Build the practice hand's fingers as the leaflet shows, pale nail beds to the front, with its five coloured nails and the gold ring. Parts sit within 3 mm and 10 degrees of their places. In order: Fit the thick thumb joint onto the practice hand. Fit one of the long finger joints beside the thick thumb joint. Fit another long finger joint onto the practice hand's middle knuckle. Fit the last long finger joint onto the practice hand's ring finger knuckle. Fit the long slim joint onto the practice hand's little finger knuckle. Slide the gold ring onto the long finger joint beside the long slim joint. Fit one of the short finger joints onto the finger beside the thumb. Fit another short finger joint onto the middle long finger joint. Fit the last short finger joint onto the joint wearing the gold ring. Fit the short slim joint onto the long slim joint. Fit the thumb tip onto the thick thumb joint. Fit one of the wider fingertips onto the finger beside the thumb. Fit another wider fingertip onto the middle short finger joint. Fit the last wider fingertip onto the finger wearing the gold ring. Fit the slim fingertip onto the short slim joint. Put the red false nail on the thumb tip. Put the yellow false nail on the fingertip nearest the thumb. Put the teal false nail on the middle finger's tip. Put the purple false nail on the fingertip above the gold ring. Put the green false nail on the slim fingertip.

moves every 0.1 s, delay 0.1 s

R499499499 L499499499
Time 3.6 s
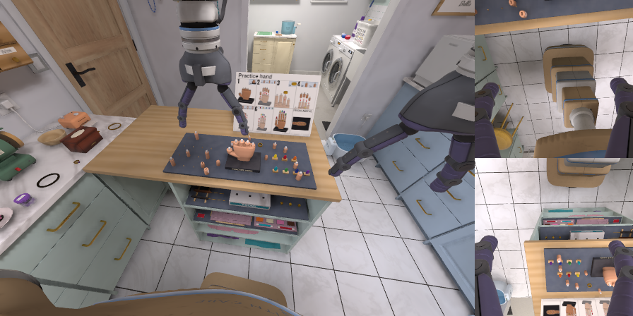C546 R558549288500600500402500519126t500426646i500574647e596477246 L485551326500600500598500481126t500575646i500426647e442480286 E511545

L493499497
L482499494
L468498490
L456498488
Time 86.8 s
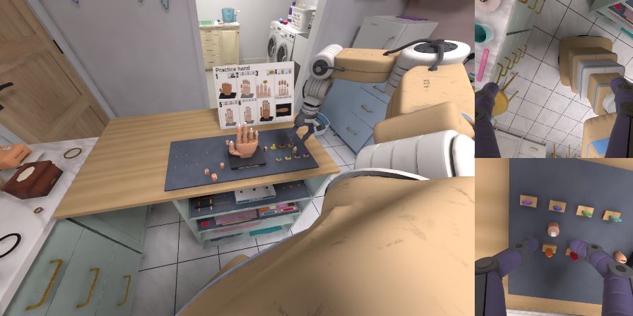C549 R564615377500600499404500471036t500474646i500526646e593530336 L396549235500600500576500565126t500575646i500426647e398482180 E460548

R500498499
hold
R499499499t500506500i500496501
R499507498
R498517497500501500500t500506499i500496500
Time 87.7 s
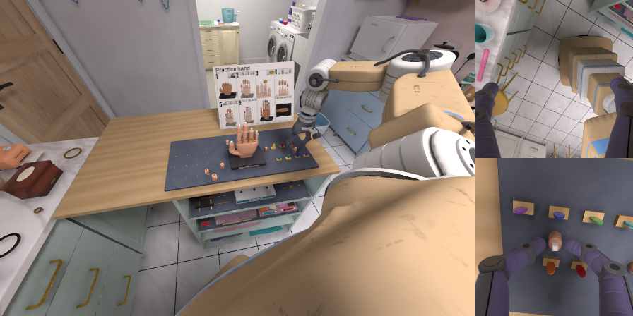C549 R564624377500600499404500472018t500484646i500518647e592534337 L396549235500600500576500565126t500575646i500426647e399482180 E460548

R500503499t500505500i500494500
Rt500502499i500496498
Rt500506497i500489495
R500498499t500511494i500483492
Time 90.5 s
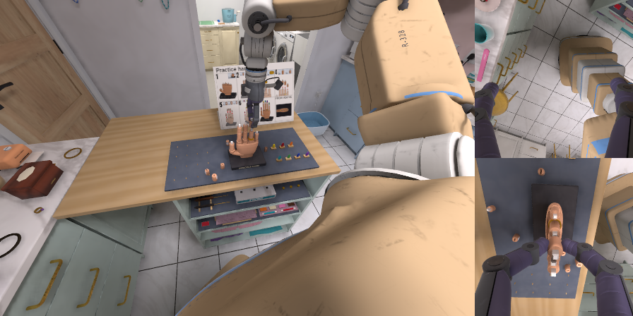C549 R512582367500600500519500402011t500487645i500515646e557503340 L396550235500600500576500565126t500575646i500426647e399482180 E460548

R501503499
R502504499
R502504499
R501504499
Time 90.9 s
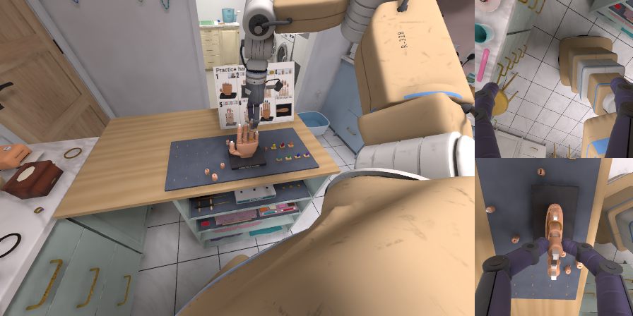C549 R512584368500600500519500402011t500487645i500515646e558504341 L396550235500600500576500565126t500575646i500426647e399482180 E460548

R501505499
R501505499
R501504499
R500503498
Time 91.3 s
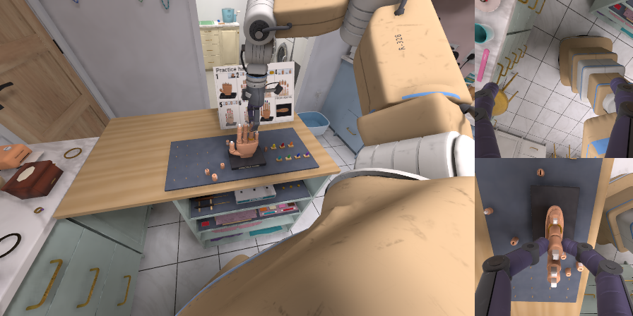C549 R512586368500600500519500402011t500487645i500515646e558505341 L396550235500600500576500565126t500575646i500426647e399482180 E460548

hold
hold
hold
Rt500507497i500489496
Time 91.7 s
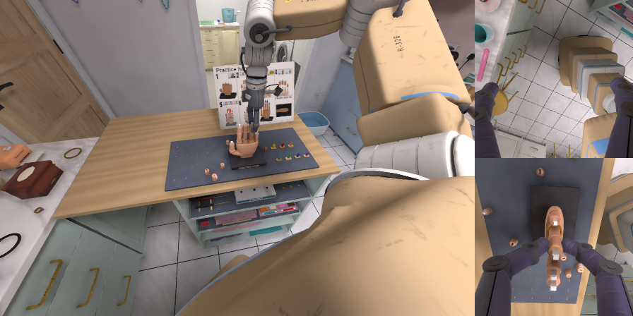C549 R512587368500600500519500402012t500487645i500516646e558506341 L396550235500600500576500565126t500575646i500426647e399482180 E460548

Rt500501500i500499500
Rt500498500i500502500
Rt500496500i500504500
Rt500490500i500509500
Rt500489500i500509500
Rt500493500i500505500
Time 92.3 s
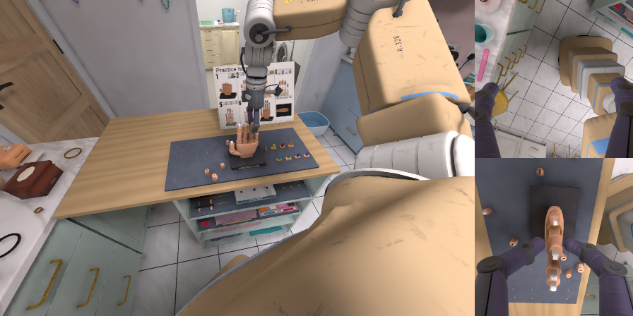C549 R512587368500600500519500402030t500477646i500523646e558506341 L396550235500600500576500565126t500575646i500426647e399482180 E460548

hold
R501494499
R501486499
R502482501
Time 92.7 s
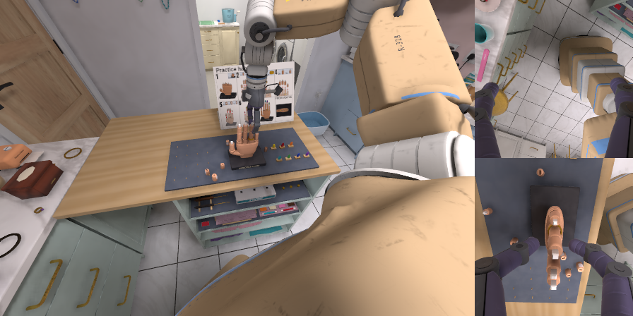C549 R512585368500600500519500402034t500475646i500525646e558505341 L396550235500600500576500565126t500575646i500426647e399482180 E460548

R505485505
R509492512
R512500520
R513509527500501500500
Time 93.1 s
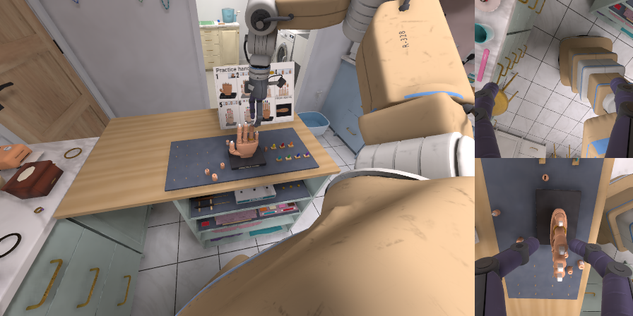C548 R515582373499600499519500402034t500475646i500525646e558504341 L396550235500600500576500565126t500575646i500426647e399482181 E460548

R512517534500503501500
R507524538500508503500
R501530539501516506500
R495534538501522509500
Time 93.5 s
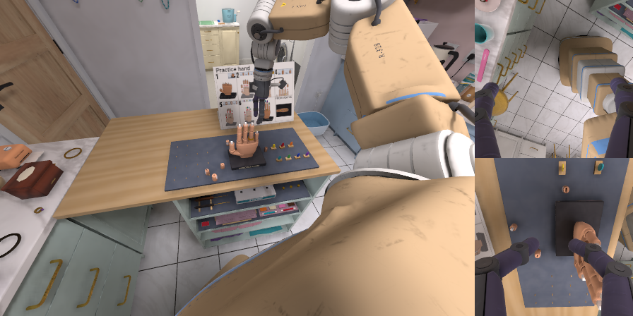C549 R518592388495600498507499400034t500475646i500525646e552512344 L396550235500600500576500565126t500575646i500426647e399482180 E460548

R489536535502526511500
R484537531503527512500e492541510
R482538527504527511500e494541509
R483537521504524510500
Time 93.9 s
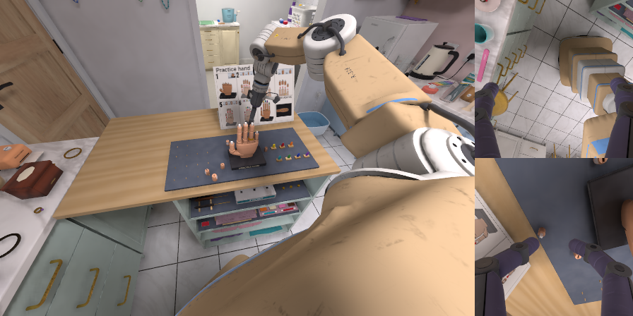C549 R512608402481598505471499404034t500475646i500525646e547527348 L396549235500600500576500565126t500575646i500426647e399482180 E460548

R486530512504517507500
R491522506503510505500
R495510502
hold
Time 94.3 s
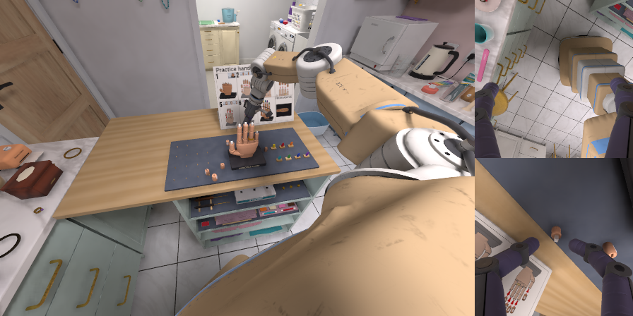C549 R508617406475596511456499410034t500475646i500525646e547535349 L396549235500600500576500565126t500575646i500426647e399482180 E460548

R499498498501501500500
hold
hold
R497506497500506500500t500504500i500495500
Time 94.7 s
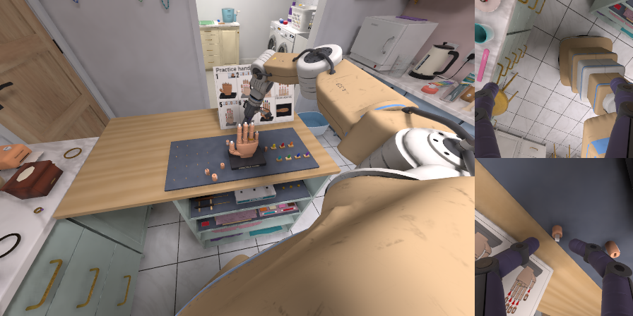C549 R507617406476596512455500411034t500475646i500525646e548535349 L396549235500600500576500565126t500575646i500426647e399482180 E460548

R495514497500511500500
R494517498500510500500t500504500i500495500
R495516499501506500500t500504500i500495500
R496511499501503500500t500504500i500495500
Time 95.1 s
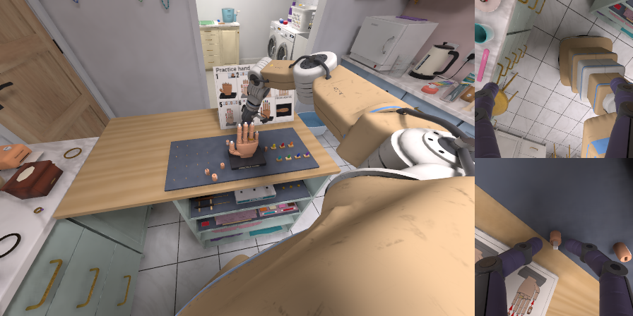C549 R505624406477596515444500417023t500480646i500519646e546539349 L396549235500600500576500565126t500575646i500426647e399482180 E460548

R498506499t500504500i500495500
Rt500504500i500495500
Rt500504500i500495500
Rt500504500i500495500
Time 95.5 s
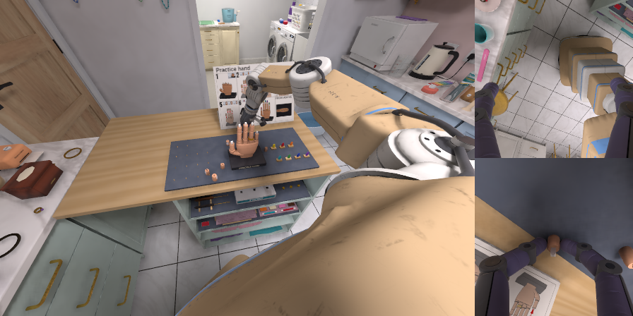C549 R504626407478596516443500418013t500485646i500514647e545541349 L396549235500600500576500565126t500575646i500426647e399482180 E460548

Rt500501500i500497499
R501494498t500506497i500490495
R501489498t500511495i500483492
R503483497500498500500t500512495i500482492
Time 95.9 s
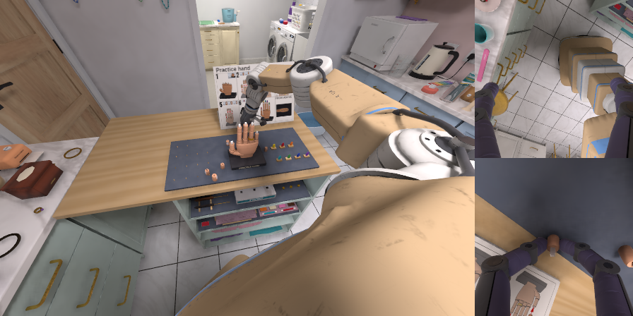C549 R504624407477596516443500418010t500486645i500512646e546540349 L396549235500600500576500565126t500575646i500426647e399482180 E460548

R506479495500496500500t500512495
R513472490500491500500
R521467484500486500500
R525465478499482500500
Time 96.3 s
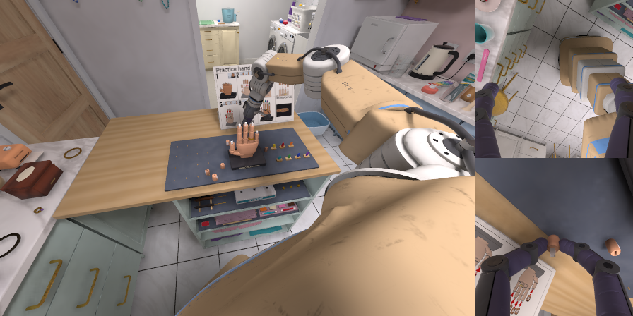C549 R510614403476596514454501411009t500486645i500512646e555532349 L396549235500600500576500565126t500575646i500426647e399482180 E460548

R526465473499479500500
R522465468499478500500
R518466464499477500500
R513467461499477500500
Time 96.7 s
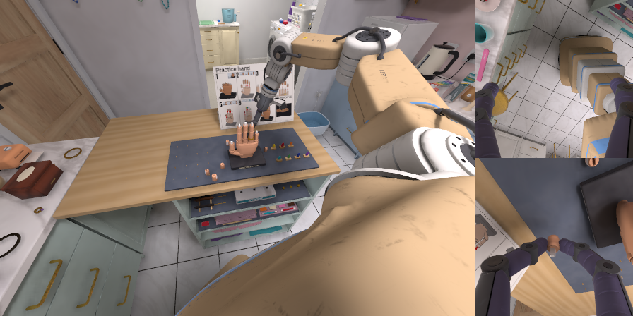C549 R518600391473596506482501402009t500486645i500512646e571525345 L396549235500600500576500565126t500575646i500426647e399482180 E460548

R508468459499478500500e520484490
R501472458499480499500e513483491
R495476459499482499500e507484493
R492482466499486499500e502486495
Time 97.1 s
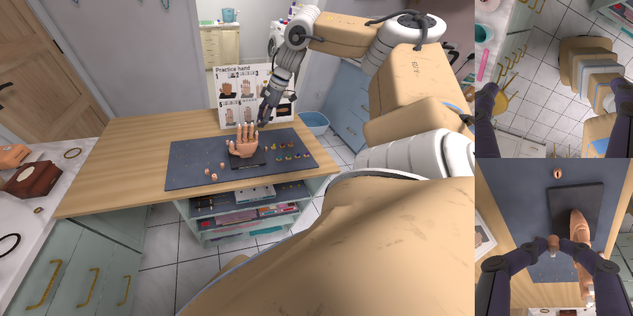C549 R520589375473596498511501401009t500486645i500512646e579519341 L396549235500600500576500565126t500575646i500426647e399482181 E460548

R492488475498492500500e499489497
R495494486498496500500e497496500
R498497494
hold
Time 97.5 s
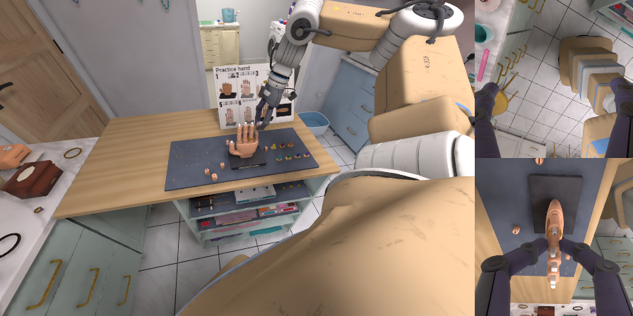C549 R518586369473596495519500402009t500486645i500512646e580517340 L396549235500600500576500565126t500575646i500426647e399482181 E460548

hold
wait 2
R500498498
R499498498
hold
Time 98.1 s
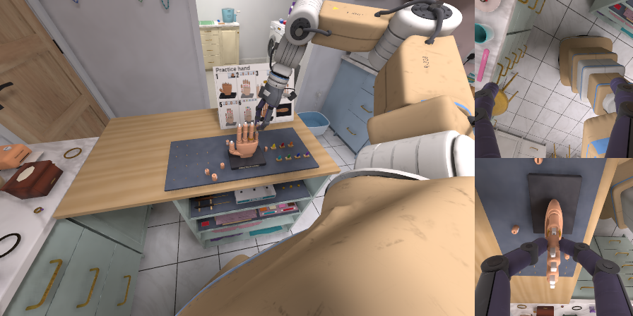C549 R518586369473596494519499402009t500486645i500512646e579517340 L396549235500600500576500565126t500575646i500426647e399482181 E460548

hold
hold
R500500498500503500500
R500502497500510500500
R500503497501512500500
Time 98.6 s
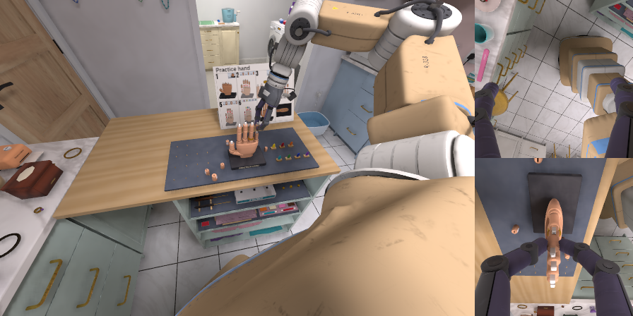C549 R517587368473596495516499401009t500486645i500512646e580518340 L396549235500600500576500565126t500575646i500426647e399482181 E460548

R500504497501508500500
R500504498
R500505498
R500505499
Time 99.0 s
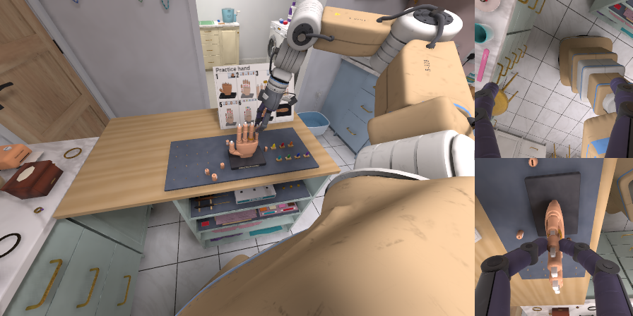C549 R517589368473596498506500400009t500486645i500512646e581519340 L396549235500600500576500565126t500575646i500426647e399482181 E460548

R500505499
R500503499
R500501498
hold
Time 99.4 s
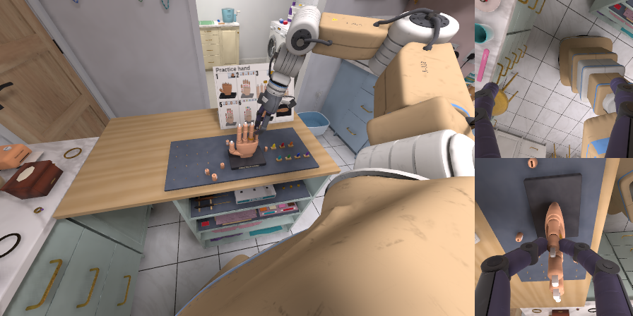C549 R517591368473596498506500400009t500486645i500512646e581520340 L396549235500600500576500565126t500575646i500426647e399482181 E460548

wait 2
Rt500506498i500491497
Rt500501500i500499500
Rt500498500i500502500
Rt500496500i500504500
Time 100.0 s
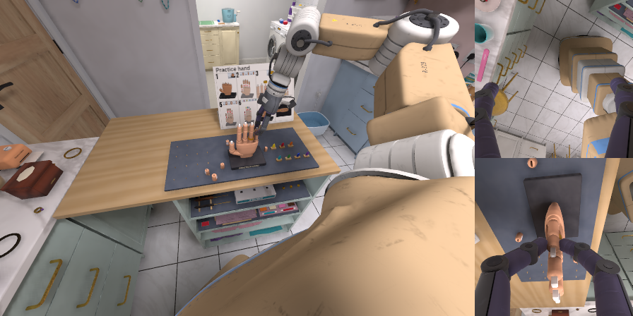C549 R517591368473596498506500400012t500485646i500513647e582520340 L396549235500600500576500565126t500575646i500426647e399482181 E460548

Rt500489500i500511500
Rt500487500i500514500
Rt500492500i500510500
hold
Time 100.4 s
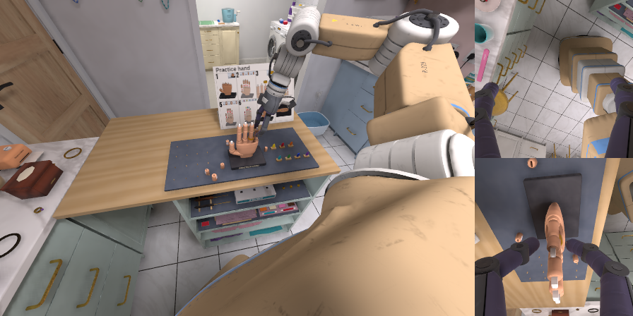C549 R517591368473596498506500400037t500472646i500525646e582520340 L396549235500600500576500565126t500575646i500426647e399482181 E460548

Ri500502500
hold
R500493498
R500483498500499500500
R497472497500493499500
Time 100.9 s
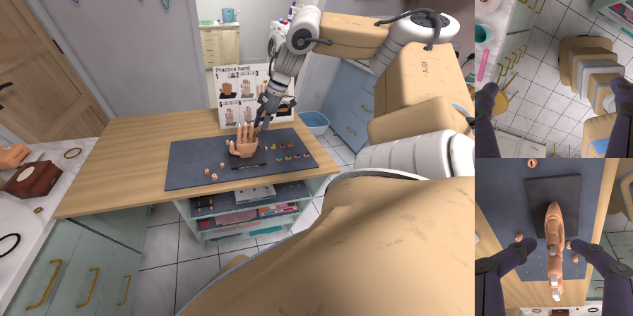C549 R517589368473596498507500400039t500472646i500527646e581519340 L396549235500600500576500565126t500575646i500426647e399482180 E460548

R493465495500484498500e480472499
R488465492501478497500e473464497
R483471488501477497500e470464495
R479483484501476497500
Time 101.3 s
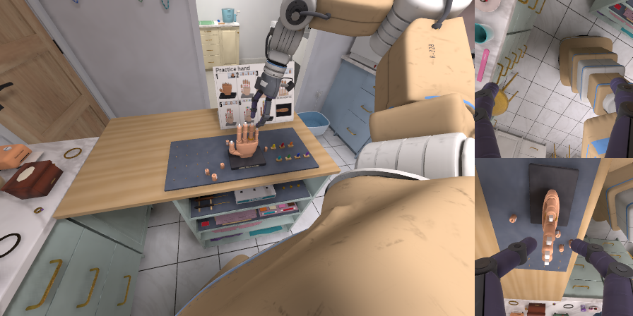C549 R513576365477597492533500406039t500472646i500527646e573507339 L396549235500600500576500565126t500575646i500426647e399482181 E460548

R474492481501474497500
R470500479502471497500
R469507478503470496500
R469513477503468497500
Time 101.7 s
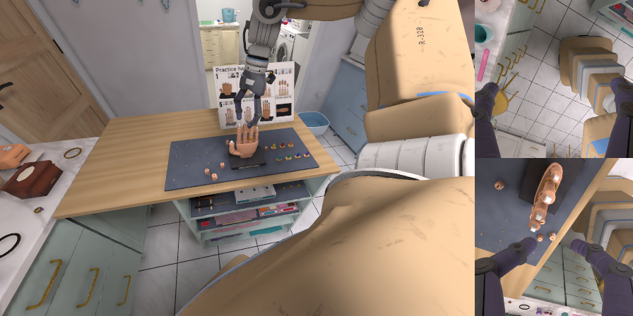C549 R501576357487598488568500426039t500472646i500527646e558501339 L396549235500600500576500565126t500575646i500426647e399481181 E460548

R471517479503468498500
R474520481503469498500
R475523481504468499500
R477525482504468499500
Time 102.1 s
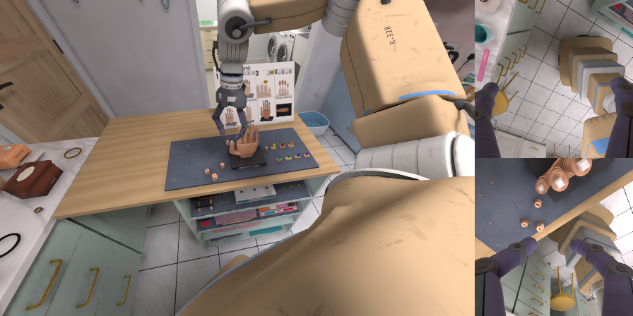C549 R490584349496599488593499464039t500472646i500527646e544501339 L396549235500600500576500565126t500575646i500426647e399481181 E460548

R478527483504467500500
R480530485504468500500
R482533485504468501500e473519502
R485537487505468502500e476522503
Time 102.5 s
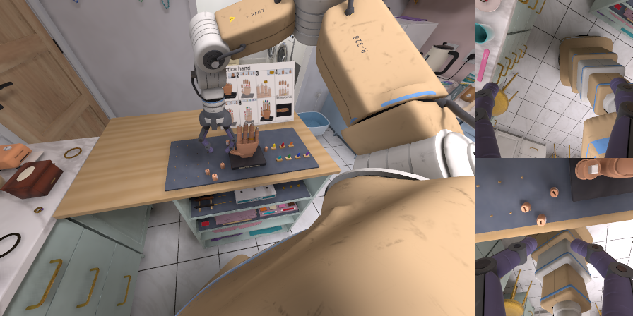C548 R481597343502600494599499511039t500472646i500527646e531506339 L396549235500600500576500565126t500575646i500426647e399481181 E460548

R487541489505468502500e478524503
R491539492504472502500e482524503
R495533495502479502500e489523504
R499523497502487502500e495518504
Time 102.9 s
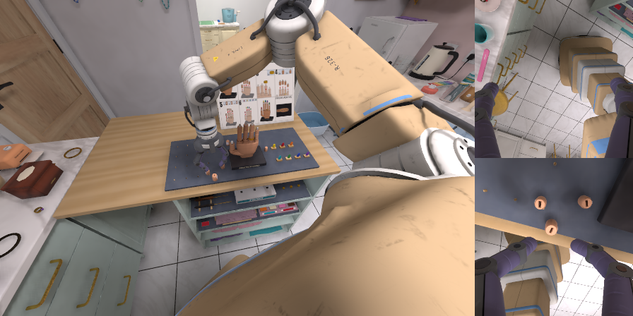C548 R477614340501600499587499549039t500472646i500527646e524515340 L396549235500600500576500565126t500575646i500426647e399481181 E460548

R501510499
hold
R501498500500500500500
hold
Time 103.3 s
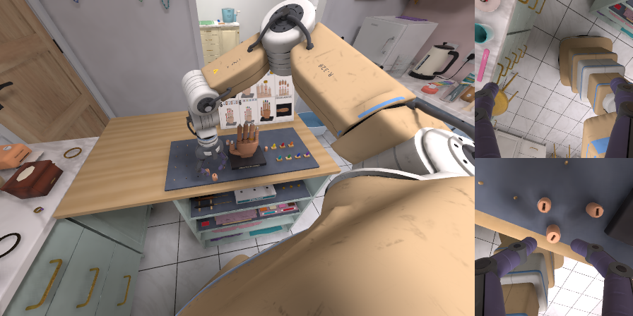C549 R477616339500600500585500553039t500472646i500527646e523518340 L396549235500600500576500565126t500575646i500426647e399481180 E460548

hold
R500508498t500504500i500495500
R500516497500499500500
R500518498t500504500i500495500
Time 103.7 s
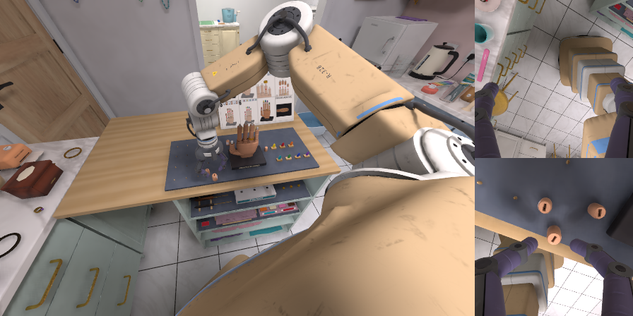C548 R476620339501600500584499554033t500475646i500524646e522520340 L396549235500600500576500565126t500575646i500426647e399481181 E460548

R500516498500499501500t500504500i500495500
R500512499t500504500i500495500e499515503
R501507499t500504500i500495500e500514503
Rt500504500i500495500e501507502
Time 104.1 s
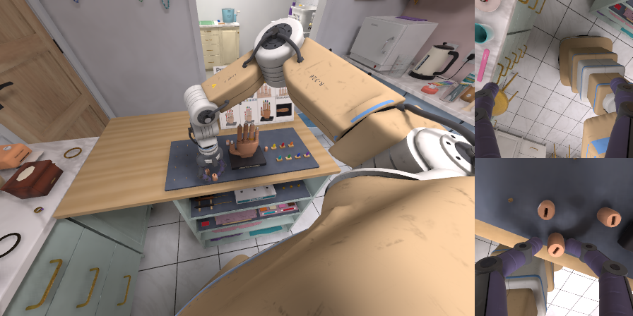C549 R476626339500600500584500554022t500480646i500519647e522525341 L396550235500600500576500565126t500575646i500426647e399482180 E460548

R501500499t500504500i500495500
Rt500504500i500495500
R501498499t500501500i500497499
R501494499t500506498i500489496
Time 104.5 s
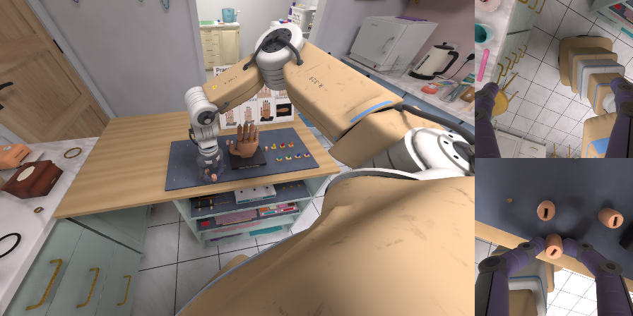C548 R476626339500600500584500554017t500483646i500516647e522526342 L396549235500600500576500565126t500575646i500426647e399482181 E460548

R501488500500501500500t500511495i500482492
R503479502500508500500t500513495i500482492
R506472505500516500500t500514495i500481492
R508470510500524500500t500513495
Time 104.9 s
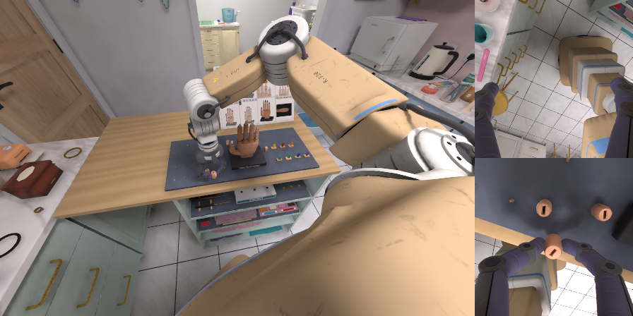C549 R477618340500600500590500544014t500484646i500515646e525521342 L396549235500600500576500565126t500575646i500426647e399482181 E460548

R511471514500530499500
R512473516500533499500
R513475517500533500500e513489501
R513477517500532500500e512489500
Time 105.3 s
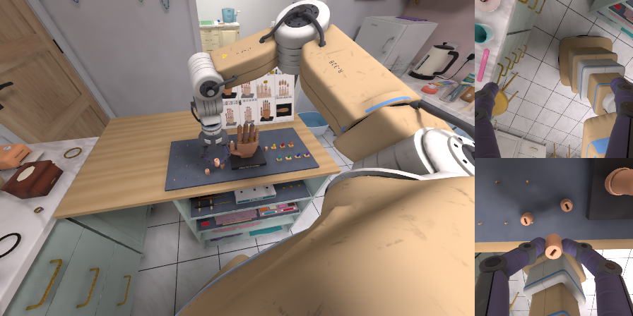C549 R481607346500600500600500501014t500484646i500515646e531517343 L396549235500600500576500565126t500575646i500426647e399482180 E460548

R514478518500533500500e512490500
R515479519500533499500
R515480519500532499500
R516481521500533500500e509490498
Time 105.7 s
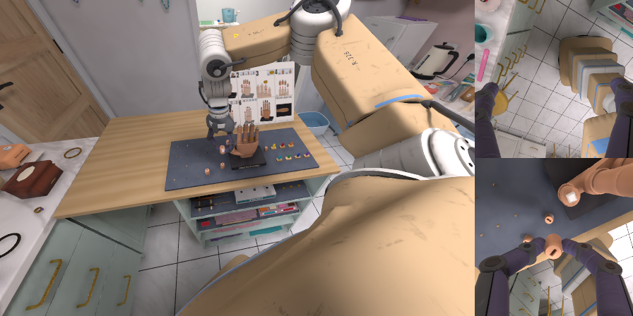C549 R487599355500600500590500455014t500484646i500515646e537513343 L396549235500600500576500565126t500575646i500426647e399482180 E460548

R517482523500532500500e509488497
R516489521500525500500e506492498
R513496516501517499500e503501501
R508500508501509499500e500503501
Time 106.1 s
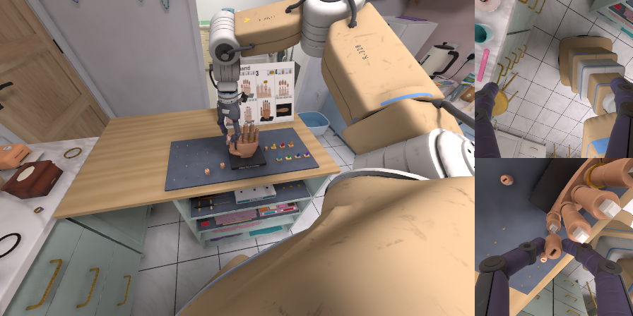C549 R493595363500600500567500426014t500484646i500515646e541510343 L396549235500600500576500565126t500575646i500426647e399482180 E460548

hold
hold
R500498499
hold
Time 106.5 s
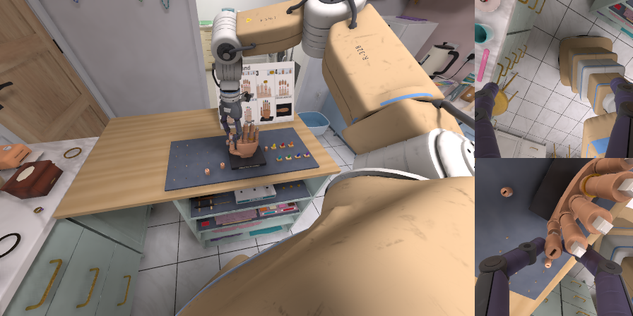C549 R493595364500600500565500424014t500484646i500515646e541510343 L396549235500600500576500565126t500575646i500426647e399481180 E460548

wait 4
R501499499
hold
hold
R501500499500499500500
R502502498500497500500
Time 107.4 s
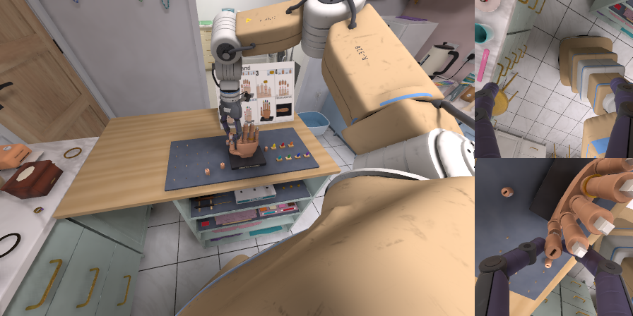C549 R493595364501600500566500425014t500484646i500515646e541510343 L396549235500600500576500565126t500575646i500426647e399481180 E460548

R502504497500496500500
R501504498
R501504498
R501505499
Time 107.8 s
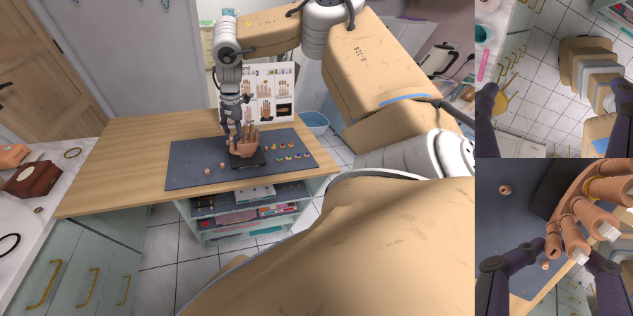C549 R494597364501600500568499427014t500484646i500515646e541511343 L396549235500600500576500565126t500575646i500426647e399481180 E460548

R501505499
R501505499
R501504499
hold
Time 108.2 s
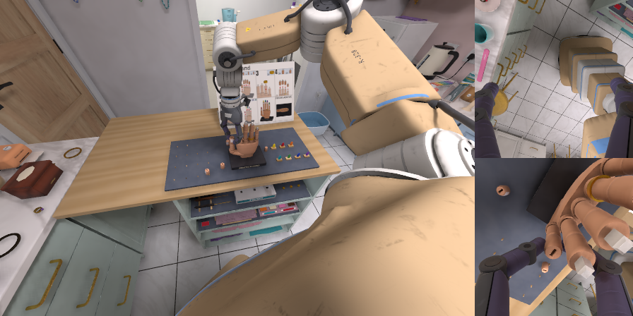C549 R494600364501600500568499427014t500484646i500515646e541513344 L396549235500600500576500565126t500575646i500426647e399481180 E460548

hold
Rt500508497i500488496
Rt500501500i500498500
R501499499t500498500i500502500
Rt500496500i500503500
Rt500492500i500508500
Rt500491500i500510500
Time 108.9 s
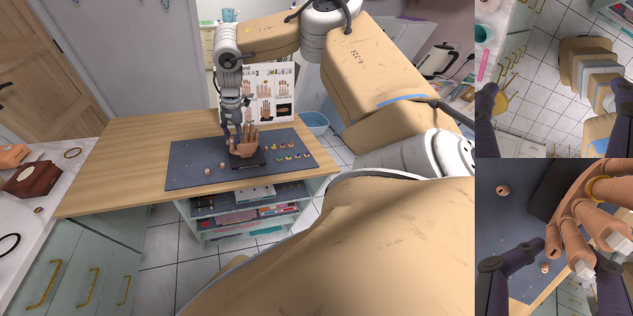C549 R494600364501600500568499427021t500480646i500518647e541513344 L396549235500600500576500565126t500575646i500426647e399481181 E460548

Rt500494500i500507500
R500498498t500498500
R500495498
R500488498
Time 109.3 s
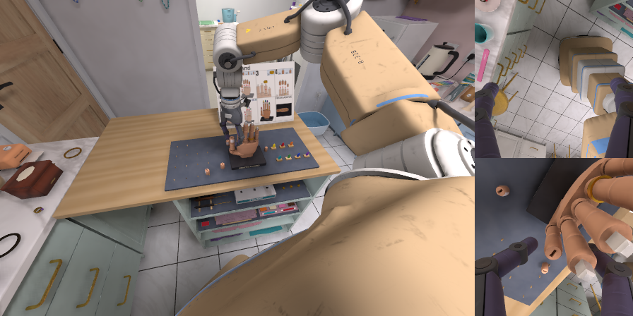C549 R494600364501600500568499427036t500473646i500526647e541512344 L396549235500600500576500565126t500575646i500426647e399481180 E460548

R497484497500503501500
R492488493500512500500
R487496489500522500500
R484502487500528500500e483500497
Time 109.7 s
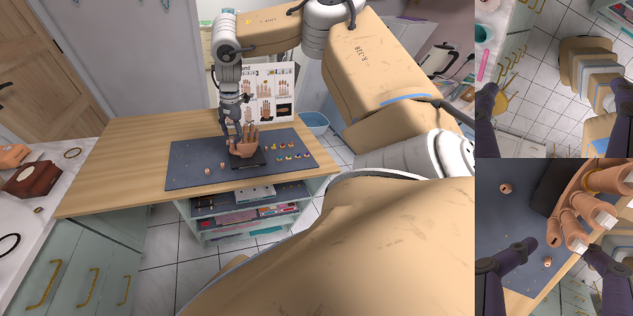C549 R491595362500600500560500420036t500473646i500526647e539511343 L396549235500600500576500565126t500575646i500426647e399481180 E460548

R483505487500531500500e483501497
R484506487500531500500e484505498
R486508487500532500500
R487509489500532500500
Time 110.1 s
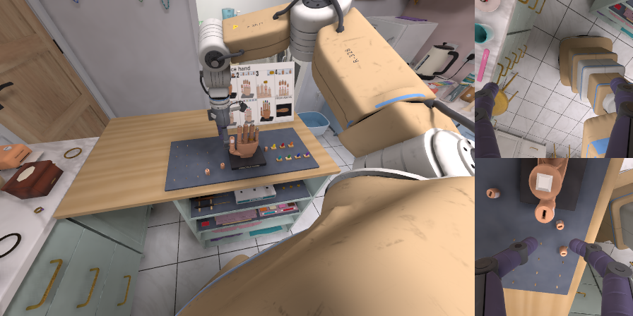C549 R484598357500600500520500402036t500473646i500526647e533513342 L396549235500600500576500565126t500575646i500426647e399482180 E460548

R487509490500532500500e485505497
R487509490500532501500e486504497
R488509489500531501500
R489510490500532500500
